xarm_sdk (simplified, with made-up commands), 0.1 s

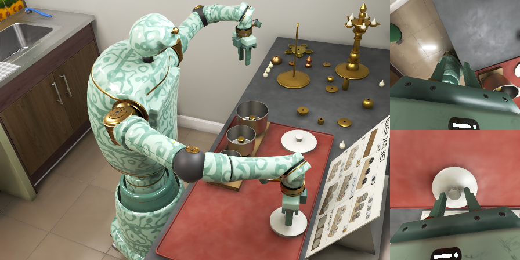R 631 -302 42, -1 0 -100, -4 100 0, 43. L 381 387 178, 0 1 -100, 68 -73 0, 40. Base. Camera 638 -1120 1061, -25 73 -63, 96 25 -9
right.set_servo_cartesian([630.7, -301.9, 41.7, -179.7, -0.4, -177.4])
right.set_gripper_position(336)
left.set_servo_cartesian([380.8, 387.3, 178.1, -179.9, -0.3, 43.0])
left.set_gripper_position(309)
base.move(0.0, 0.0, 0.0)

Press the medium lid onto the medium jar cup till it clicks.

right.set_servo_cartesian([630.5, -302.3, 32.3, -179.8, -0.3, -177.4])
left.set_servo_cartesian([380.5, 386.8, 178.5, -179.9, -0.3, 43.0])
